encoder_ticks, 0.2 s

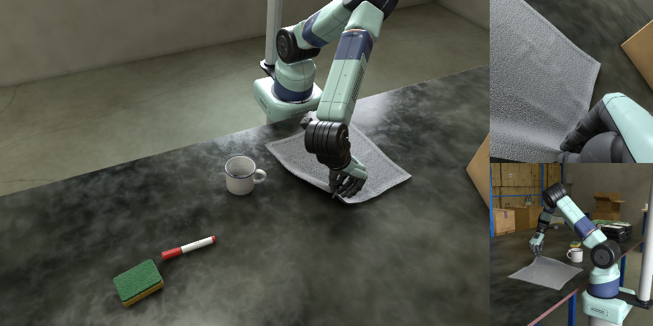R joints -3 48 -42 80 53 87 -143, 528 -141 67, 1 -13 -99, -7 99 -13, 0, tips 14 36 126, 18 50 125, 4 48 125, -13 47 121, -27 49 109. Camera 1011 -604 803, -64 27 -72, 38 92 0
2018,2599,1572,2962,2653,3041,417,0,14,36,126,18,50,125,4,48,125,-13,47,121,-27,49,109

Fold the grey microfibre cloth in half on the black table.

1894,2524,1524,3022,2586,2965,492,0,17,61,116,19,37,120,4,44,123,-13,47,121,-27,50,109
